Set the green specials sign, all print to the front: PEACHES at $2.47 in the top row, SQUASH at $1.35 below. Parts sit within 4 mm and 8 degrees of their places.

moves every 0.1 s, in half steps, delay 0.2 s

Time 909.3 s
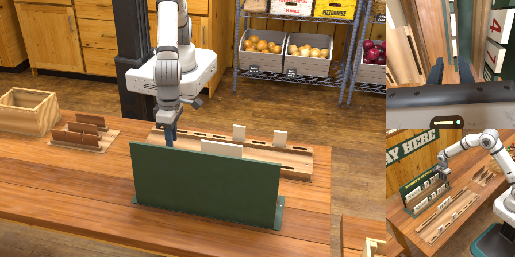C533 R479675510500600499472499404026e480565590

R524448579502500501540
R525454586502500501540
R525462581501500498532
R521468571
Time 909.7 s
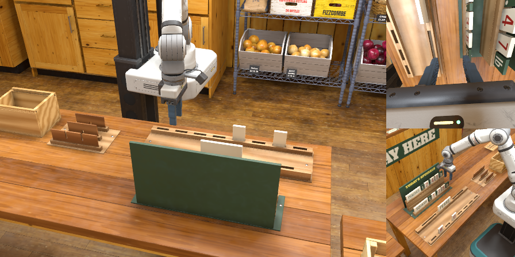C533 R484663527500600499472499404057e482555606

R515478553
R510488535
R505494518
hold
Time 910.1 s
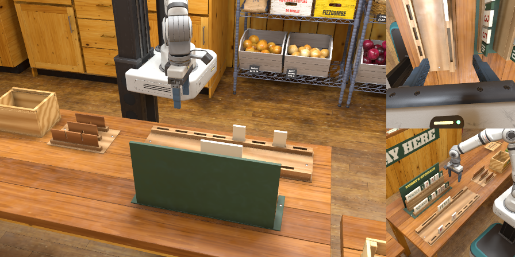C533 R487658539501600499472499404080e483550618

hold
hold
hold
hold
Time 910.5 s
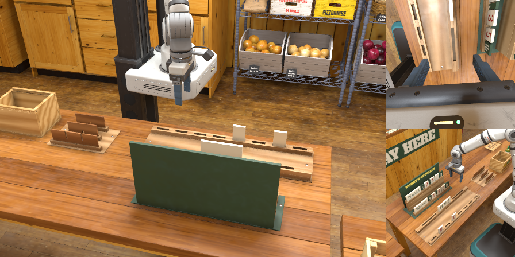C533 R487658539501600499472499404080e483549618

hold
hold
hold
hold
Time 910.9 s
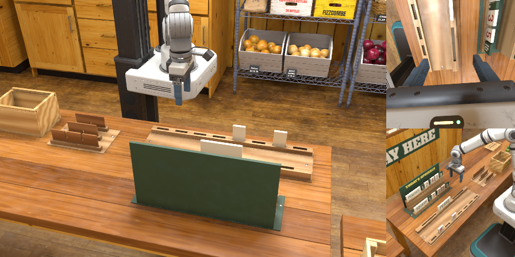C533 R487658539501600499472499404080e483549618

hold
hold
hold
hold
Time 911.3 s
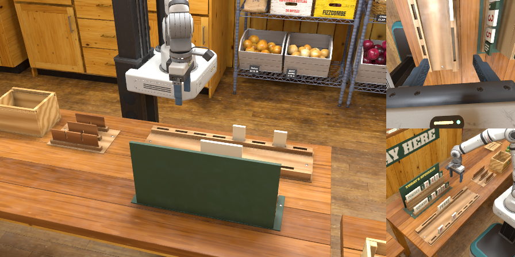C533 R487658539501600499472499404080e483549618

done
